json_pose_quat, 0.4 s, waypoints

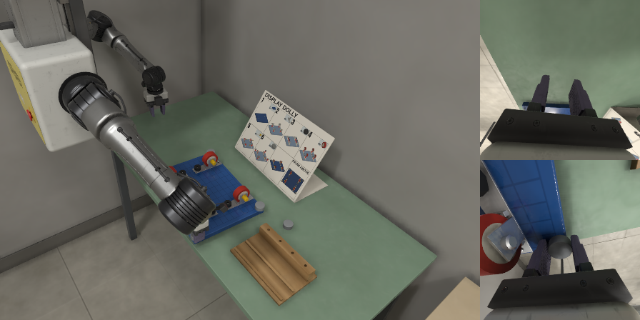R 234 -399 41, 0 0 -100, -8 -100 0, 37. L 420 210 149, 0 0 -100, 98 -17 0, 36. Base. Camera -191 -1106 1052, 50 59 -63, 79 -61 6
{"right": {"position": [0.234, -0.399, 0.041], "rotation": [0.000, -0.999, 0.038, -0.002], "gripper": 0.037}, "left": {"position": [0.420, 0.210, 0.149], "rotation": [0.000, 0.766, 0.643, 0.000], "gripper": 0.036}, "base": [0.000, 0.000, 0.000]}

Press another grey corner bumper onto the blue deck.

{"right": {"position": [0.235, -0.399, 0.034], "gripper": 0.000}}
